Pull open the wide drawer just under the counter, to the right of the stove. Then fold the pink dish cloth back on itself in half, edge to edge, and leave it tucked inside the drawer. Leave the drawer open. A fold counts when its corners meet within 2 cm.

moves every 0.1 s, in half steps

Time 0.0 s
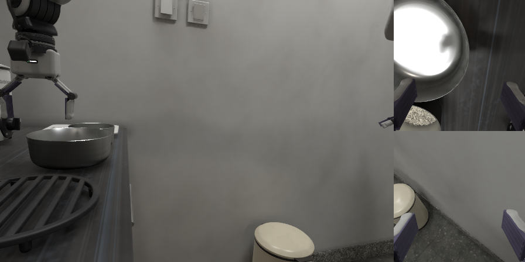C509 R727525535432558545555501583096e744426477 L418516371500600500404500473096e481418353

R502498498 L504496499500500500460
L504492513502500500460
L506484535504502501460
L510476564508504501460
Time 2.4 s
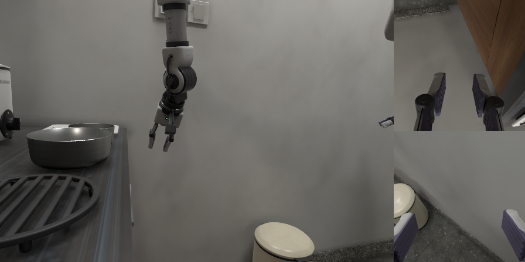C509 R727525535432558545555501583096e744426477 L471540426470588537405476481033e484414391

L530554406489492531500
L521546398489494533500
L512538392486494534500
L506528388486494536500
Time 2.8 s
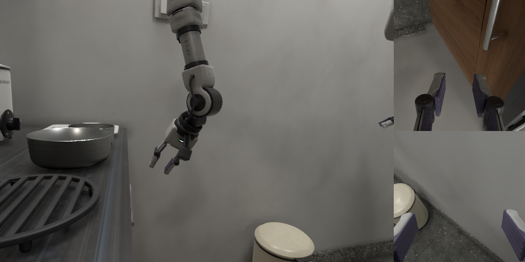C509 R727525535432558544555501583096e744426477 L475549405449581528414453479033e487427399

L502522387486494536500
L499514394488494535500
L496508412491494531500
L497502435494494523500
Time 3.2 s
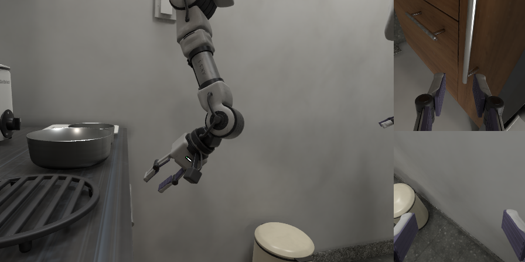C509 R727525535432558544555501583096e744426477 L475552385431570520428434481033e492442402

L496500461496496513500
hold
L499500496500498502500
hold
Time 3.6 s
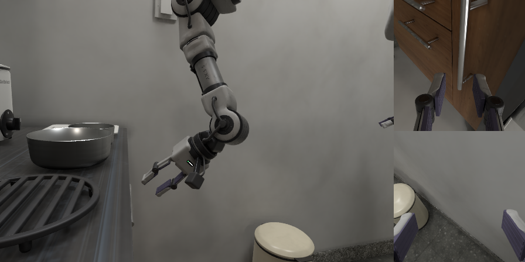C509 R727525535432558544555502583096e744426477 L475552382428567519431431481033e493447403

hold
hold
hold
L484514499
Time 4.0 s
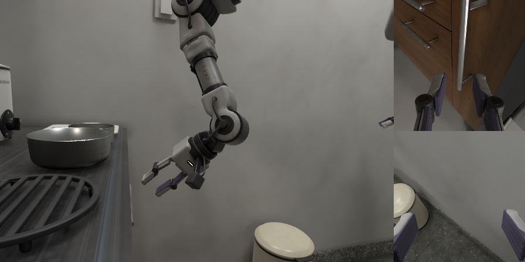C509 R727525535432558544555502583096e744426477 L475552382428567518431431480033e494447403

L468530499
L458538499
L457538501
R500498498 L463534502
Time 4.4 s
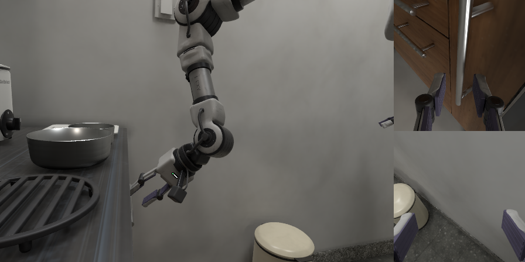C509 R727525535432558544555502583096e744426477 L466560382428567519431431480033e495452403

L469528501
L475522504
L479518503
L488510502
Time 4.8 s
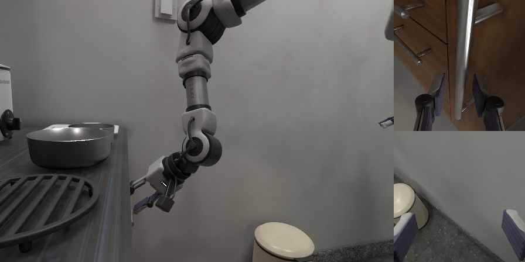C509 R727525535432558544555502583096e744426477 L461564383428567519431431480033e497456403

L496504499
hold
hold
hold
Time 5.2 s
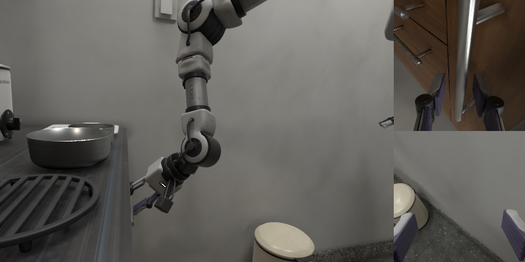C509 R727525535432558544555502583096e744426477 L461565383428567518431431480033e498456403

hold
hold
L499498496
hold
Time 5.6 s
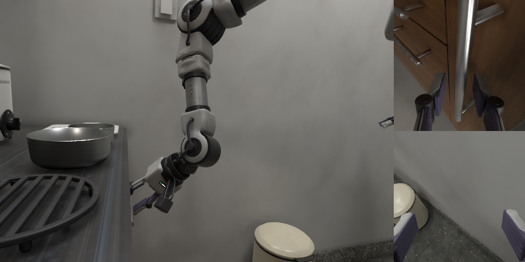C509 R727525535432558544555502583096e744426477 L461565383428567518431431480033e497456403

hold
hold
L500500498500500500466
hold
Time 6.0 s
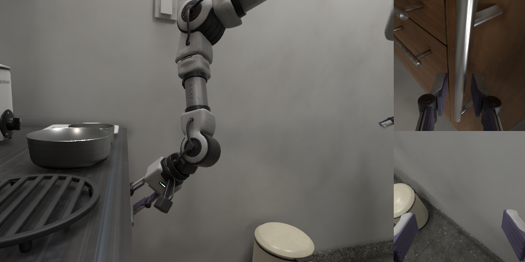C509 R727525535432558544555502583096e744426477 L461565383428567518431431480020e497456403

hold
L502500500
hold
hold
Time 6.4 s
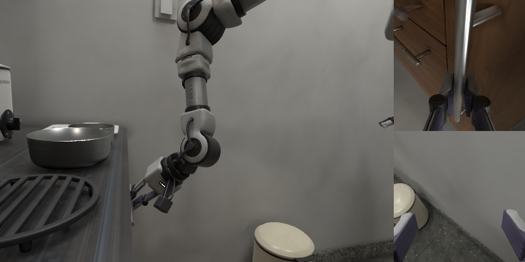C509 R727525535432558544555501583096e744426477 L461565383428567518431431480011e497456403

hold
hold
L529500507
L558500516
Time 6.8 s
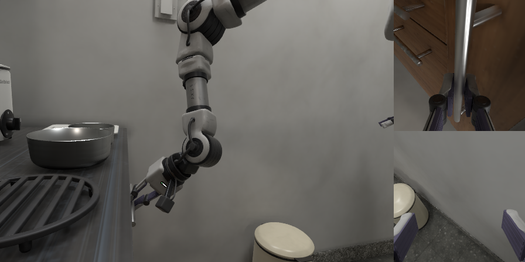C509 R727525535432558544555501583096e744426477 L463565384428566518431430480011e498456403

L589500525
L607500528
R506502499 L609500530
L605500529
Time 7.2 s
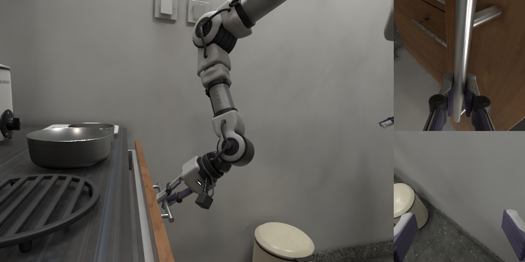C509 R727525535432558544555501583096e744426477 L483564389427566518431430480011e507460415

L601500529503502494500
R500498498 L601500529504502488500
L603500529505502483500
L605502529505502481500
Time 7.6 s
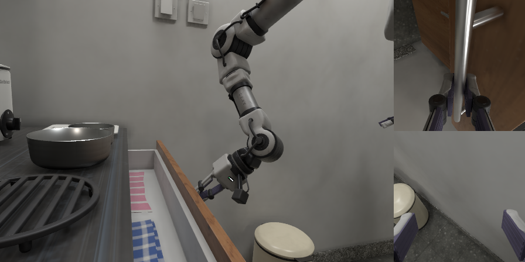C509 R727525535432558544555501583096e744426477 L503564395432571519427435479011e520463426

L607502530508502479500
R500498498 L607502530508500479500
L603502529506500479500
L603502529506502479500
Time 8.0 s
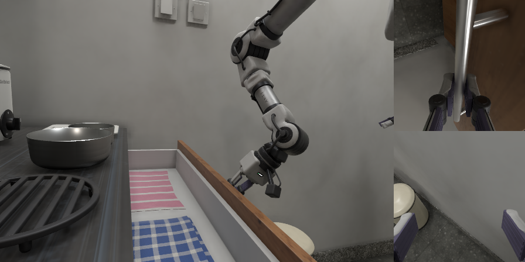C509 R727525535432558544555502583096e744426477 L523564400441578522419446477011e535464436

L605502529506502477500
L605502529508502477500
L603504529508502477500
L605504529508502477500
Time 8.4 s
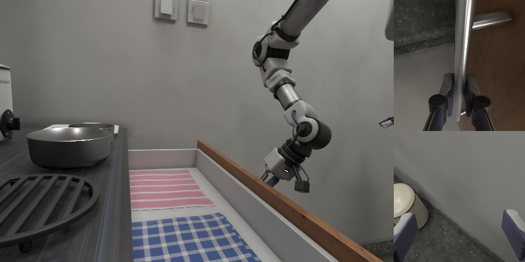C509 R728525535432558544555502583096e744426477 L544564406452584525413458475011e554463444

L603504529506500477500
L597502526506500479500
L582502522505502483500
L560502516504502487500
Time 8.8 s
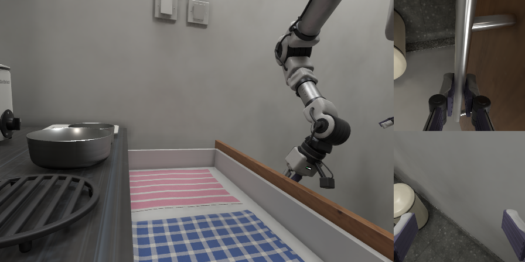C509 R728525535432558544555502583096e744426477 L562564411462588528408469474011e573460448

L533502509
hold
hold
hold
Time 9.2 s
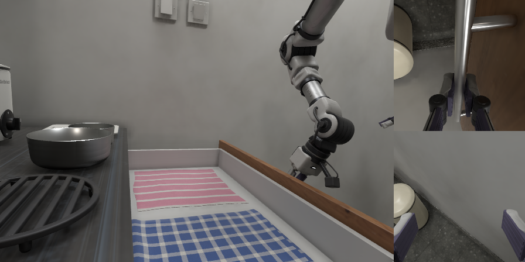C509 R727525535432558544555502583096e744426477 L565564412465589529408472474011e577459449

L500502500500500498500
hold
hold
L500502500500500498515
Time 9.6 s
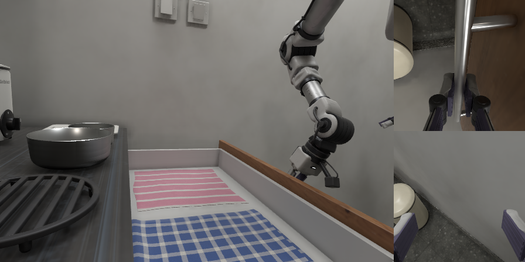C509 R728525535432558544555502583096e744426477 L565564412465589529408472474011e577459449

hold
hold
hold
L499494496
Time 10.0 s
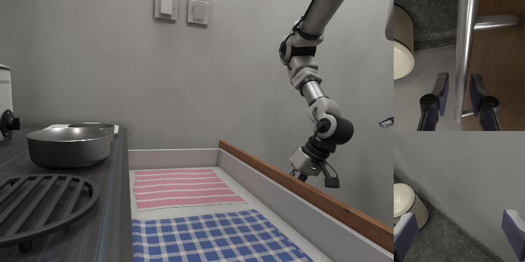C509 R728525535432558544555502583096e744426477 L565565412465589529407472474026e577459449

L501488494
L508476491501500496500
L514464486504500488500
L520450491503504482500
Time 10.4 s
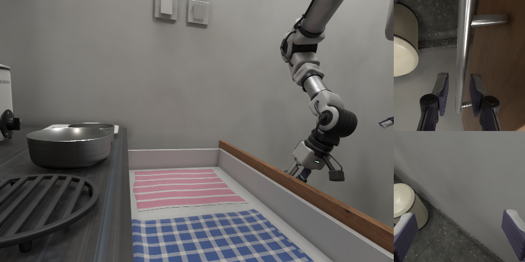C509 R728525535432558544555502583096e744426477 L567559410470591530406477474026e578456450

L522434504500514478500
L512426526496520473500
L491428553499522471500
L473438579503520472500
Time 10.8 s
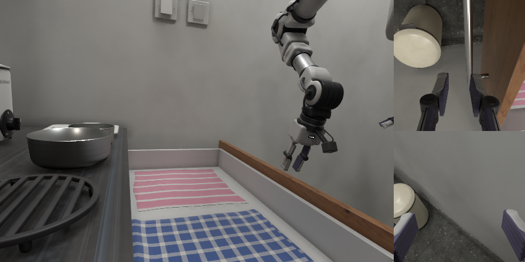C509 R728525535431558544555502583096e744426477 L568545418490594531401494486026e570441455

L458448592508520473500
L450460597514518478500
L442468596517518481500
L434474593521520485500
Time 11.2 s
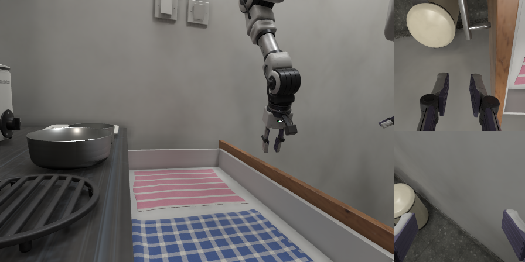C509 R727525535432558544555502583096e744426477 L558537438508591540400509499026e541421452

L427478587522520489500
L418486582521522493500
L411494573519522497500
L404508563516524501500
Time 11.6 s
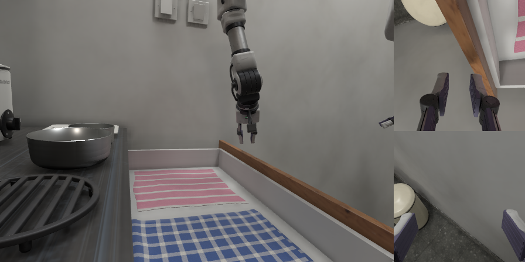C509 R727525535432558544555502583096e744426477 L541535454519585550402512516026e518413439

L404524553513522504500
L405542545511524506500
L413556538509524508500
L423568536507524509500
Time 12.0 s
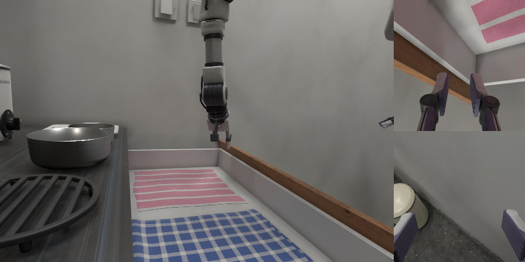C509 R727525535432558544555502583096e744426477 L522545464525582552406507534026e510420432

L439574537507524509500
L458568532507524509500
L476550522505518507500
L488530514503510505500
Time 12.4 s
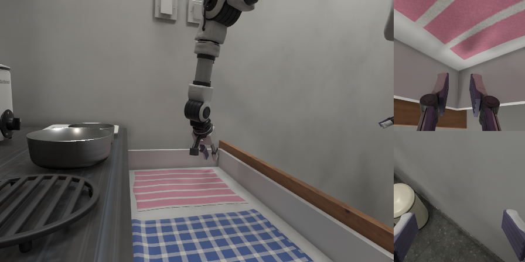C509 R727525535432558544555502583096e744426477 L514557470529581551412501548026e512435432

L497512506504504503500
hold
hold
hold
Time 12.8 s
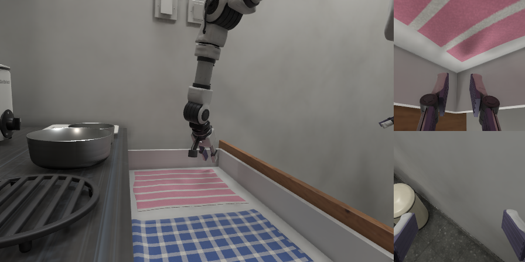C509 R728525535432558544555502583096e744426477 L514558470528581551413499549026e513438432

L506516511
L510534524
L512540526
L509534520
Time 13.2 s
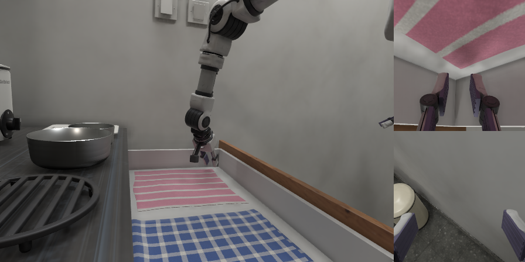C509 R727525535432558544555502583096e744426477 L515565475529581551413500549026e517444434

L507528509
L504522503
L500512498
hold
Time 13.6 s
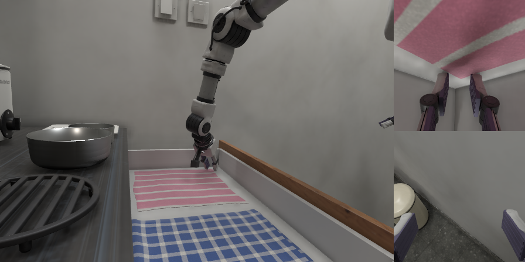C509 R727525535432558544555502583096e744426477 L516569476529581551413499549026e520450434

hold
hold
L498500498500500500490
L498500498500500500490
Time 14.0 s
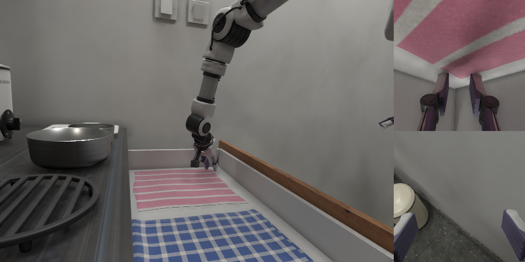C509 R728525535432558544555502583096e744426477 L516569476528581551413499549020e520450434

L500500498500500500490
L501500496500500498492
L501500496500500498492
L498500498500500500495
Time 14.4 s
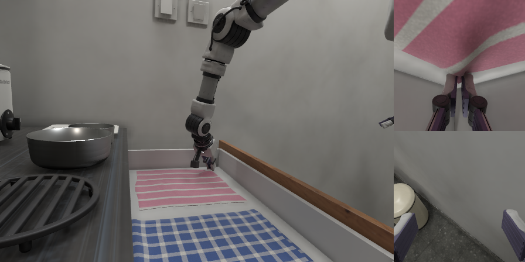C509 R728525535432558544555502583096e744426477 L516569476529581552413500549002e520450433

hold
hold
hold
hold
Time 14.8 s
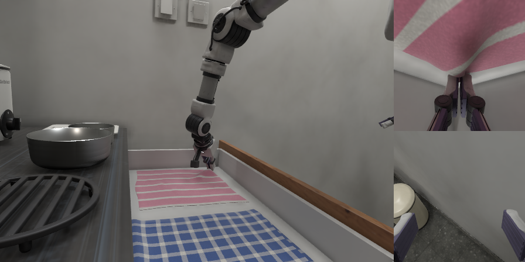C509 R728525535432558544555502583096e744426477 L516569476529581551413500549001e520450433

hold
hold
hold
hold
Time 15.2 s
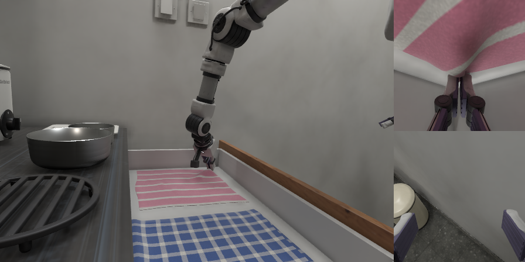C509 R728525535432558544555502583096e744426477 L516569476529581551413500549001e520450434

hold
hold
hold
hold
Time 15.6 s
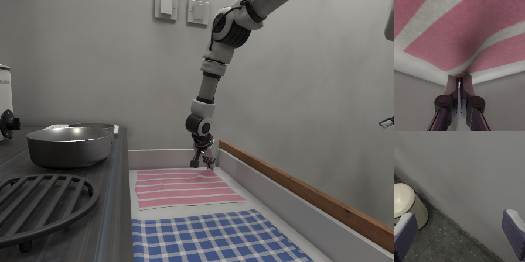C509 R728525535432558544555502583096e744426477 L516569476529581551413500549001e520450434

hold
hold
hold
hold
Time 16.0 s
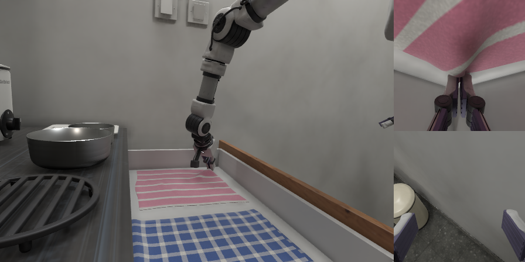C509 R728525535432558544555502583096e744426477 L516569476529581551413500549001e520450434

hold
hold
hold
hold
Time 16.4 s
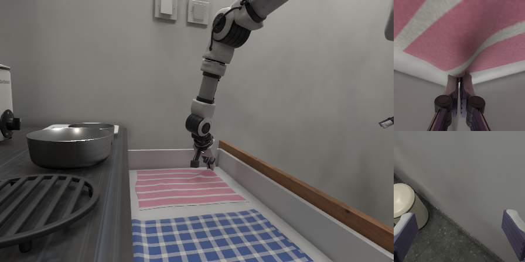C509 R728525535432558544555502583096e744426477 L516569476529581551413500549001e520450434

hold
hold
hold
L495476483
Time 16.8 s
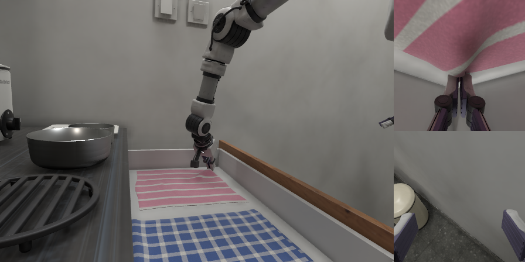C509 R728525535432558544555502583096e744426477 L516569476529581551413500549001e520450434

L490452464500502500500
L484434447
L484430439500504498500
L481430430500504498500
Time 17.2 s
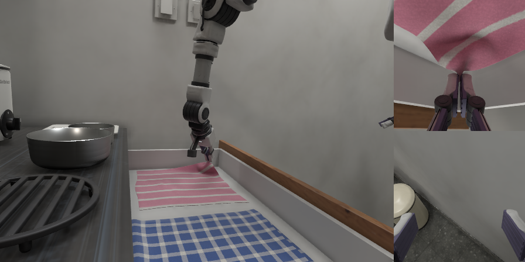C509 R727525535431558544555502583096e744426477 L513556465529581551413499550001e511436431

L480438426498506498500
L477446419498506498500
L476456413500506498500
L474468409500506498500
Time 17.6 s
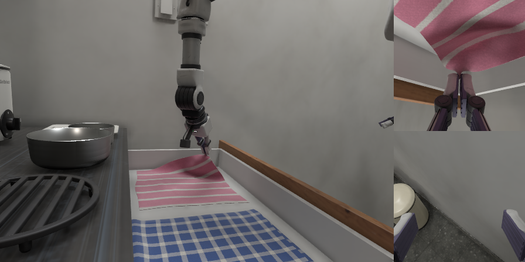C509 R727525535431558544555502583096e744426477 L508545449531581550415499553001e497424418

L473478404500506500500
L471488404500506500500
L473496404500506500500
L487504405498506500500
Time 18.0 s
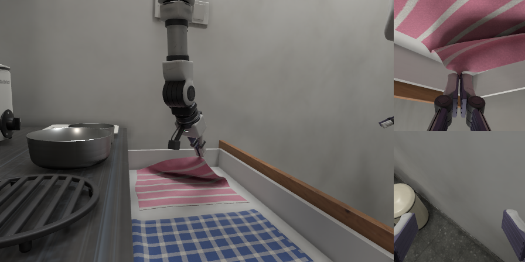C509 R727525535432558544555502583096e744426477 L502543430532581549417499556001e487421399

L509512408498506500500
L543520424500506500500
L570524447500506500500
L587528466500506500500
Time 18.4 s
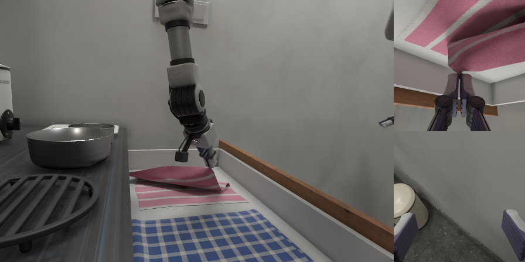C509 R727525535432558545555501583096e744426477 L512548416534581548419499559001e485425392

L591530476498506500500
L590534484498506500500
L583538489500506500500
L565546488
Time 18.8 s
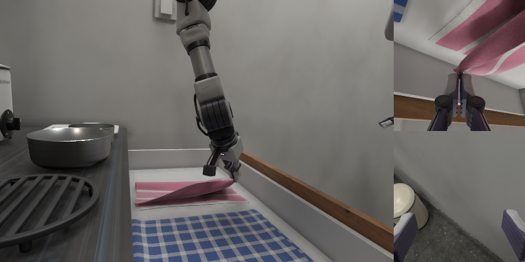C509 R727525535432558544555502583096e744426477 L529555414536581546422500562001e492436406

L545548485
L529548483500502498500
L517544485500504500500
L508526489
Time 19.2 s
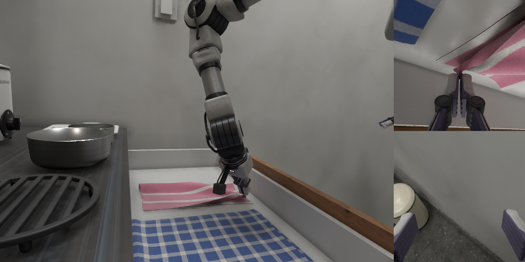C509 R727525535432558544555502583096e744426477 L535565411537581545423500564001e501449414

L503510494
hold
hold
hold
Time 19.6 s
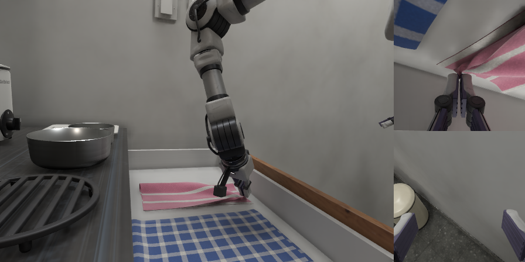C509 R728525535432558544555502583096e744426477 L535566411537581545423500563001e502450415

hold
hold
hold
hold
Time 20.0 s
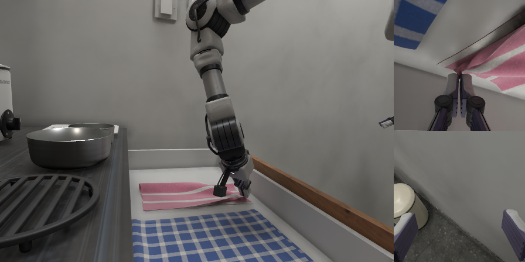C509 R727525535432558544555502583096e744426477 L535566411537581545423500563001e502450415

hold
hold
hold
hold
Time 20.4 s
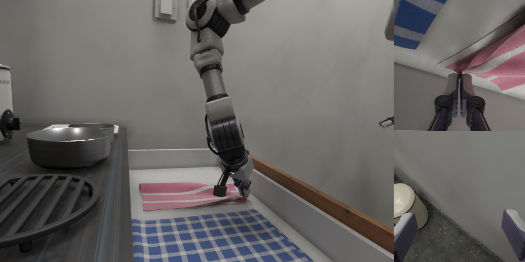C509 R727525535432558544555502583096e744426477 L535566411537581545423500563001e502450415

hold
hold
hold
hold
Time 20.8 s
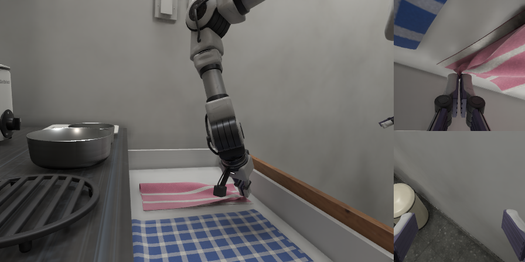C509 R727525535432558544555502583096e744426477 L535566411537581545423500563001e502450415

hold
hold
hold
hold
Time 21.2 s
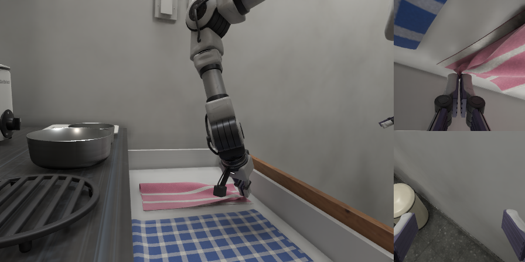C509 R727525535432558544555502583096e744426477 L535566411537581545423500563001e502450415

hold
hold
hold
hold
